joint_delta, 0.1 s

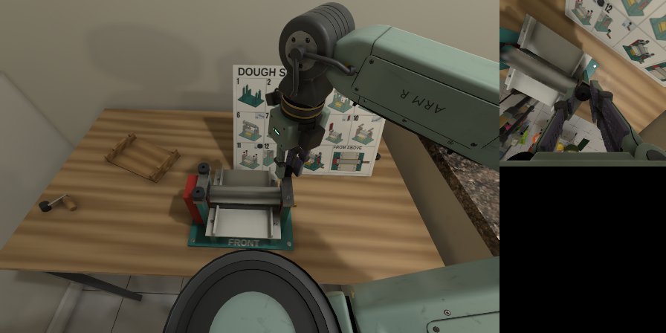R joints 89 111 -62 133 -55 94 20, 510 -69 983, 0 0 -100, 51 -86 0, 24. Torso joints 617. Base. Head 2 52. Camera 231 2 1340, 62 2 -79, 3 -100 0

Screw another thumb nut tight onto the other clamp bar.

R503505495501500492771495 T501 B500500500
